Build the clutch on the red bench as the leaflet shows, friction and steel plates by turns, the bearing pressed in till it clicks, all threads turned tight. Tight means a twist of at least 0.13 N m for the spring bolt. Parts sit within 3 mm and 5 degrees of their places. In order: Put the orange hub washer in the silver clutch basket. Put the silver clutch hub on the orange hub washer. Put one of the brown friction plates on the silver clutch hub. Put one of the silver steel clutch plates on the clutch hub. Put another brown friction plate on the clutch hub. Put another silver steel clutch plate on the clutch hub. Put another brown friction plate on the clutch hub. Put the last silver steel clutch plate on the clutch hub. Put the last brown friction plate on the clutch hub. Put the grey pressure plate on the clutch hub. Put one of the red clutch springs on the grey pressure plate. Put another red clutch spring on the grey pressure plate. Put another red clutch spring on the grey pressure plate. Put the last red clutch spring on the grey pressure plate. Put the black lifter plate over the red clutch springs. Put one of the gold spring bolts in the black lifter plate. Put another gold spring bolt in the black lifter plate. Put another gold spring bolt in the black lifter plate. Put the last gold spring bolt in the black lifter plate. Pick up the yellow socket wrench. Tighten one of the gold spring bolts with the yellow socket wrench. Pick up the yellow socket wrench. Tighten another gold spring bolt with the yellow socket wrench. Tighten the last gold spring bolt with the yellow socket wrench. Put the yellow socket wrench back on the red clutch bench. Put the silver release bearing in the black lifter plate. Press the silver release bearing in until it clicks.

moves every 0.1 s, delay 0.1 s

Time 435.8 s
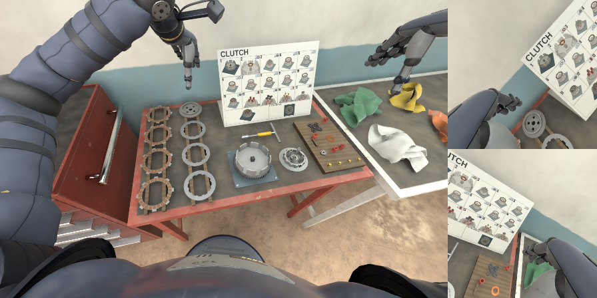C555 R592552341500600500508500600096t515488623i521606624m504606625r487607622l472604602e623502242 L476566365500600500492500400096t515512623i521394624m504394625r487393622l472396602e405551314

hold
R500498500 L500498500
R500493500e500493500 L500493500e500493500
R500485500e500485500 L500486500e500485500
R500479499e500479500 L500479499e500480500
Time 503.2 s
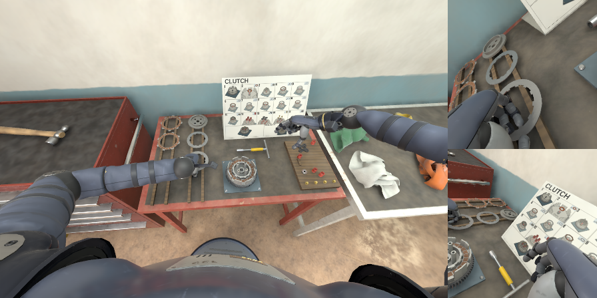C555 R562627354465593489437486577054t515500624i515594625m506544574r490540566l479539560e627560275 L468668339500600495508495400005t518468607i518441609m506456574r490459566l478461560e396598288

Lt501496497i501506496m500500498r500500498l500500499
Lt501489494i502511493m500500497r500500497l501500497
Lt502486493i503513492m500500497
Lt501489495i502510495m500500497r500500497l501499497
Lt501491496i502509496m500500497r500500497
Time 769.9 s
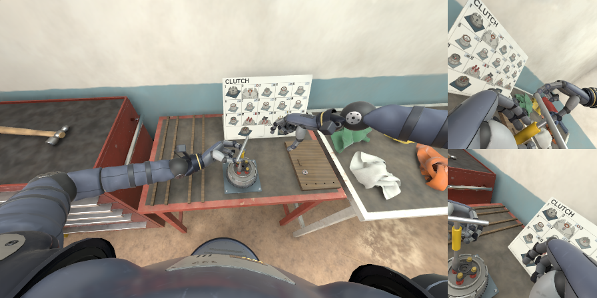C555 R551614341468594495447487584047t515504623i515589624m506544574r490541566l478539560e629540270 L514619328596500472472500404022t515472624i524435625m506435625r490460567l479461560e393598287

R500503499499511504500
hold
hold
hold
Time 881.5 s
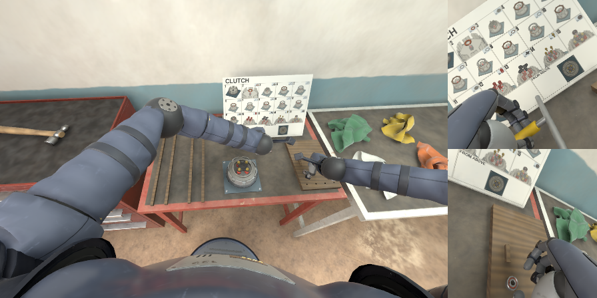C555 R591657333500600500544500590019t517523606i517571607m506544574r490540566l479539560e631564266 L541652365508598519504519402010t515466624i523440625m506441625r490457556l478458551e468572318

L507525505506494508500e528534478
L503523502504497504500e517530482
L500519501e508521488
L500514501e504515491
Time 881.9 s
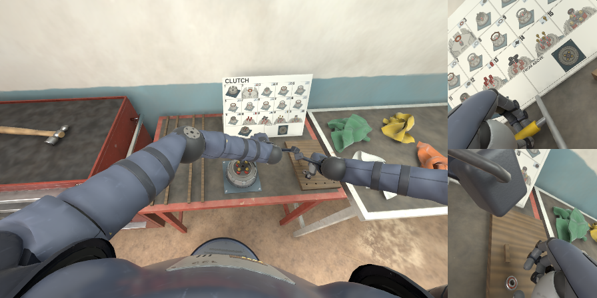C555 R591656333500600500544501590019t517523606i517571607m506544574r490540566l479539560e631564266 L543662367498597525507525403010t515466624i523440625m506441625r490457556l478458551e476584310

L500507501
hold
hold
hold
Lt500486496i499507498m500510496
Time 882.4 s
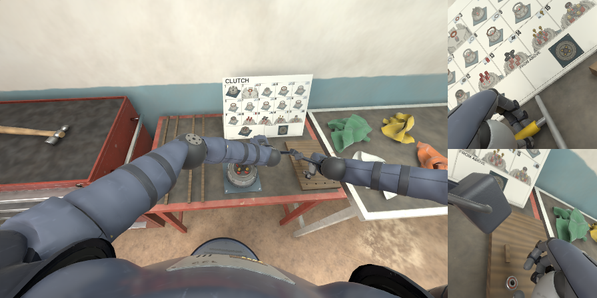C555 R591657333500600500544500590019t517523606i517571607m506544574r490540566l479539560e631564266 L543664367499597525507525404010t515466624i523440625m506441625r490457556l478458551e477586309

Lt500495499i500502500m500503499
Lt500501500i500499500m500499500
Lt500502500i500498500m499498500
Lt500504499i500497499m500497499
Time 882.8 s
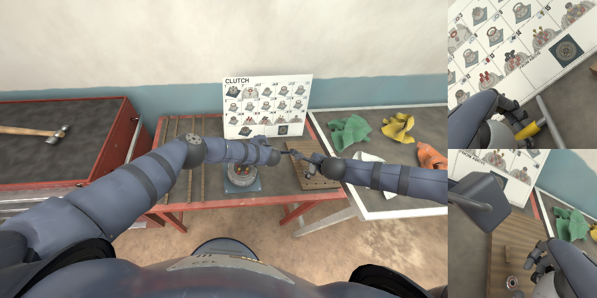C555 R591657333500600500544501590019t517523606i517571607m506544574r490540566l479539560e631564266 L543664367499597525507525404013t515467624i524438626m506439626r490457556l478458551e477586309

Lt500505500i500496500m500497500
Lt500507500i500496500m500495500r500502503l501502502
Lr500503504l501503503
Lt500506501r500502507l500501504
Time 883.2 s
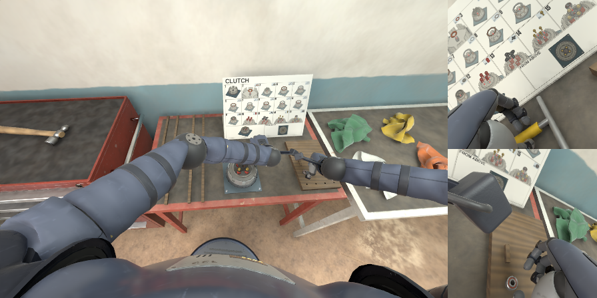C555 R591657333500600500544500590019t517523606i517571607m506544574r490540566l479539560e631564266 L543664367499597525507525404022t515471624i524434626m506434626r490459559l479460553e477586309

Ll500501503
Lt500505501m501500500r500501503
Lr500500502l500500502
L500500499499500500500r500500502l501500502
L500493500496500500500t499505501e495499504
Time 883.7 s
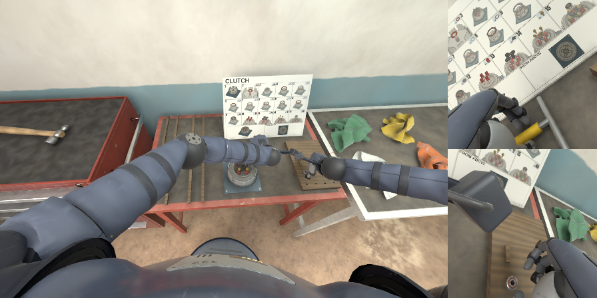C555 R591657333500600500544500590019t517523606i517571607m506544574r490540566l479539560e631564266 L543664367499597525507525404023t515472624i524434626m507433626r490460564l478461557e477586309

L498484501492500500500r500500502l501500502e488497508
L488476502490500500500t500499500r500500501e475495513
R499501500 L477473502489500499500t500497500l500500502e462498514
R499509501 L466470501489500499500l500500501e451503512
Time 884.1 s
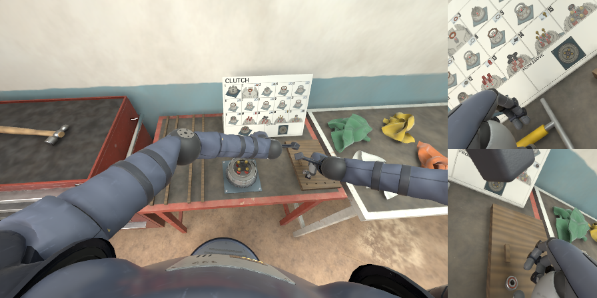C555 R591656333500600500544501590019t517523606i517571607m506544574r490540566l479539560e631564266 L540656367499599514507514401027t515476625i524434626m507433626r490460566l479461559e466584314

R499516502 L458470498490500499500t500498500e446503510
R499513501 L453474492493500499500
R500506500 L451480486495500500500
R500503499 L450484482
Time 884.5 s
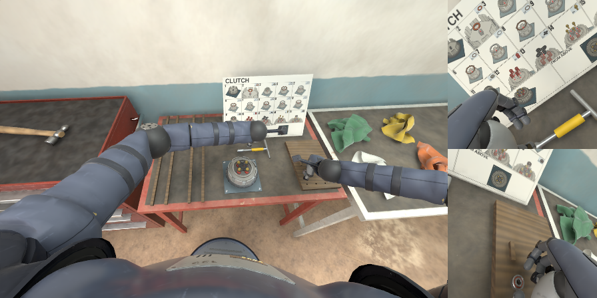C555 R591662334500600499544501590019t517523606i517571607m506544574r490540566l479539560e630566267 L520644363500600501507501400025t515473625i524434626m507433626r490460566l479461560e443584317

R500502499 L449486480e446494497
R499502500 L449487479e446491494
R499502501 L450487480e448490491
R500503500 L450488480e449490487
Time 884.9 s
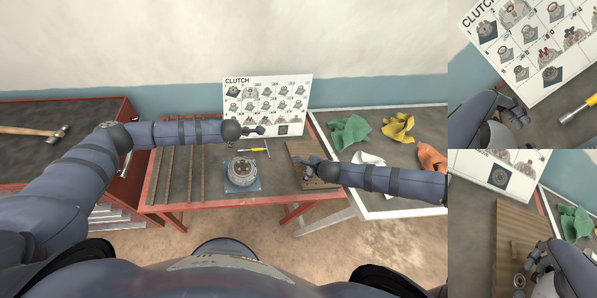C555 R591663334500600499544501590019t517523606i517571607m506544574r490540566l479539560e629567268 L501638356500600501507501400024t515473625i524434626m507433626r490460566l479461560e420581315

R501503500 L450488480e450489483
R500502500 L451487480e452488480
R500502500 L454488481e456488478
L464491485e465489481
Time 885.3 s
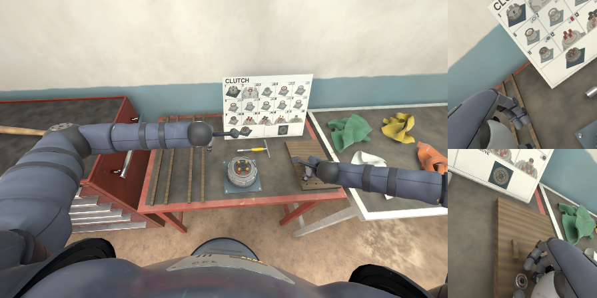C555 R591664334500600500544501590019t517523606i517571607m506544574r490540566l479539560e629568269 L480632347500600501507501400024t515473625i524434626m507433626r490460566l479461560e399576306

L475494490e477491486
L487497495
hold
hold
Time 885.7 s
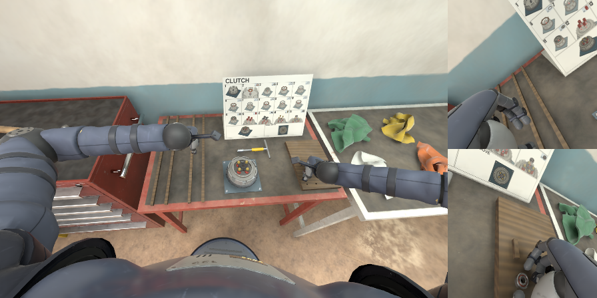C555 R591664334500600500544500590019t517523606i517571607m506544574r490540566l479539560e629568269 L471630344500600500507500400024t515473625i524434626m507433626r490460566l479461560e393574302

hold
Rt500504500i500496500
Rt500505500i500495500
L500500499
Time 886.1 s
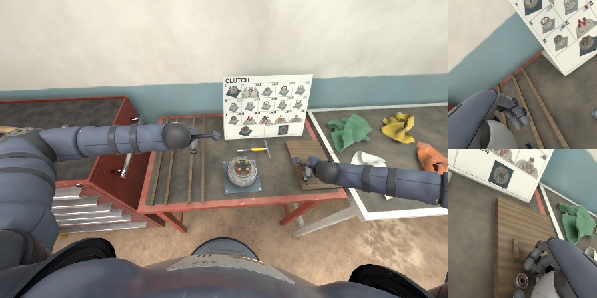C555 R591664334500600500544500590016t517525606i517569608m506544574r490540566l479539560e629568268 L471630344500600500507500400024t515473625i524434626m507433626r490460566l479461560e393574302

Ri500495500
Rt500501500i500495500
Rt500502500i500495500
Rt500503500i500495500
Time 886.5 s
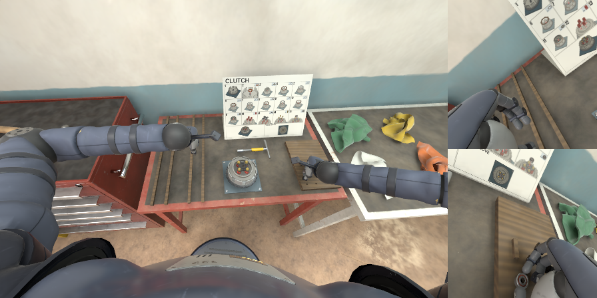C555 R591664334500600500544501590010t517529606i518563608m506544574r490540566l479539560e629568268 L471630343500600500507500400024t515473625i524434626m507433626r490460566l479461560e393574302

Rt500503500i500495500
Rt500500499i500498499r500500499l500500499
Rt501503498i501496497m500500498r500500498l500500498
Rm500500497r500500497l501500497
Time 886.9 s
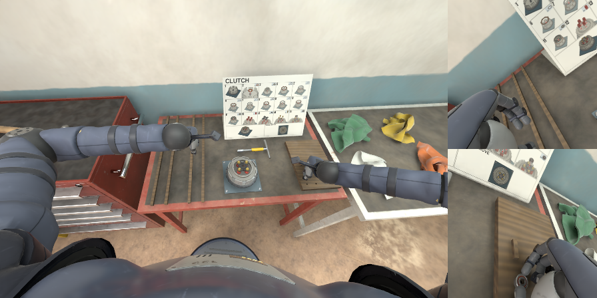C555 R591664334500600500544501590008t517529606i518561608m506544574r490540565l479539559e629568268 L471630343500600500507500400024t515473625i524434626m507433626r490460566l479461560e393574302

Rt501505498i501495497m500500497r500500497
Ri501493497m500500497r500500497l501500497
Rt500505498i501492497m500500497r500500497
Rt500506498m500500497r500500497l500500498
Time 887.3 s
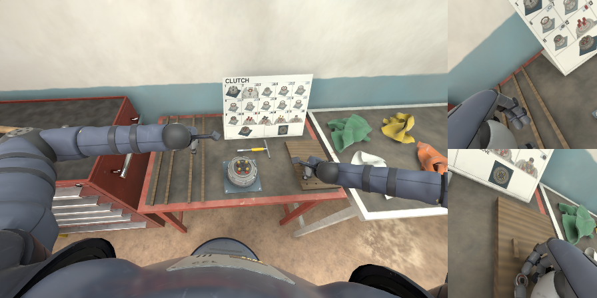C555 R591664334500600500544501590007t518530606i518562608m506544570r490540562l479539556e629567268 L471630344500600500507500400024t515473625i524434626m507433626r490460566l479461560e393574302

R500499500m500500497r500500497l500500498 Lt500495500i500505500m500505500
R500494500 Lt500494500i500506500m500506500
R499488500t500506497m500500497r500501497l500501498 Lt500494500i500506500m500506500
R494483500 L500500500t500494500i500506500m500506500
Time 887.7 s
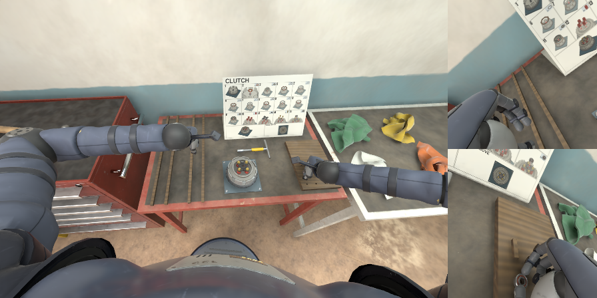C555 R591662334500600500544500590007t518530607i518562609m506544567r491540559l479539554e630566267 L471630343500600500507500400015t515469625i524439626m507438626r490460566l479461560e393574302

R487479499m500500497l500501498e501491502 Lt500494500i500506500m500506500
R479471500m500501498r499501499l500501499e500489505 Lt500494500i500506500m500506500
R472465500e497490509 Lt500494499i500506499m500506499
R466464500500498500500e494492513 Lm500503499
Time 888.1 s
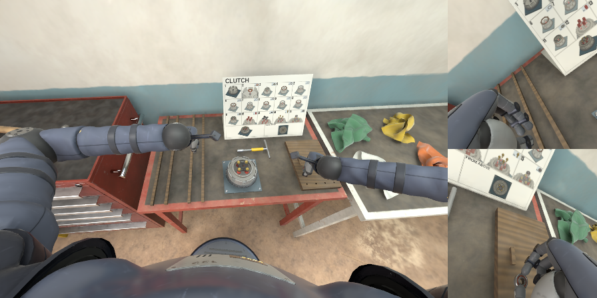C555 R584651334500600500544500590008t518530607i518562609m506544564r490541557l478541552e629562269 L471630344500600500507500400001t515462625i524446626m507446626r490460566l479461560e393574302

R461466500500496500500m500501499r500502499l500501499e492493517 Lt500493498i499504499m499504498r500500499
R455474499500492500500e488496522 Lt501488496i498506498m499506497r500500497l500500498
R451483499500488500500e483498527 Lt502482493i498508497m499509496l501500497
R449493499500485500500e480501529 Lt501490496i499505498m500505498r500500497l501499497
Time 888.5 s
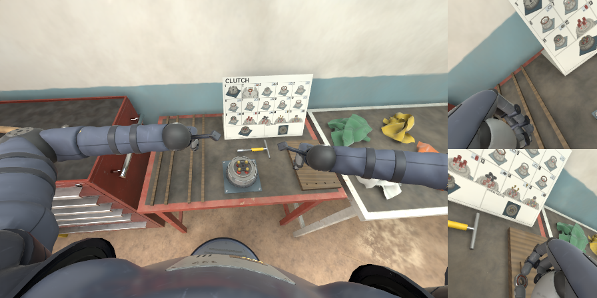C555 R567639333500600500536500593008t518530607i518562609m506545563r490543556l478542551e625560278 L471630344500600500507500400000t515457624i523449625m506449624r490460564l479461558e393574302

R448499499500484500500e476505530 Lt500498500i500501500m500501500r500500497l501499497
R447501499500483500500e474505530 Lr500500497
R448501499500483500500e473506528 Lr500499497l500500498
R450501499500484500500e472506526 Lt500496499i499503499m500502499r500499499l500499499
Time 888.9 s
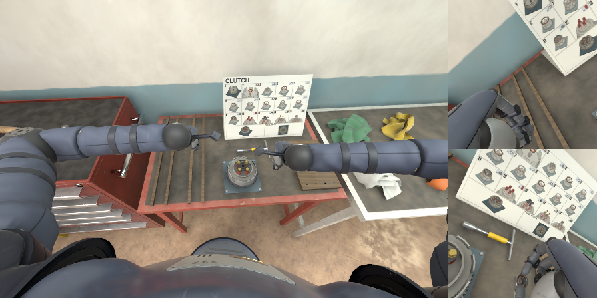C555 R544638333500600500513500599008t518530607i518562609m506545563r490543556l478542551e614562291 L471630344500600500507500400000t515458624i524449626m506449625r490460561l479460555e393574302

R453501499500486500500e472505524
R461503500500490501500e475506519
R470505500500494501500e478506515 Ll500500501
R477506499
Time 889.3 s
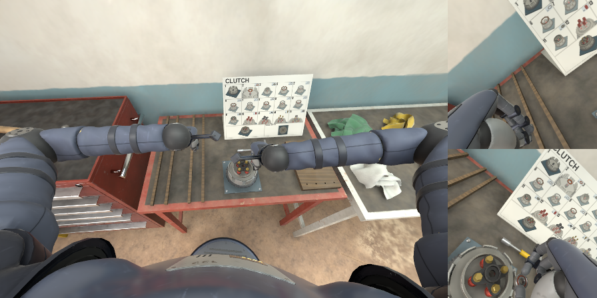C555 R526639333500600500495500600008t518530607i518562609m506545563r490543556l478542551e603565300 L471630344500600500507500400000t515458625i524449626m506449625r490459560l479459554e393574302

R481506499500499500500
R489504500
hold
R500500500
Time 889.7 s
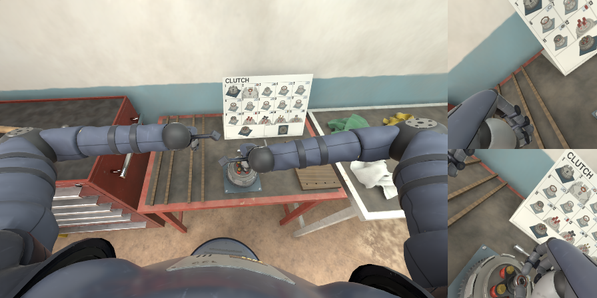C555 R520641333500600500493500600008t518530607i518562609m506545563r490543556l478542551e598567302 L471630344500600500507500400000t515458625i524449626m506449625r490459560l478459555e393574302

hold
Lt501497498
hold
hold
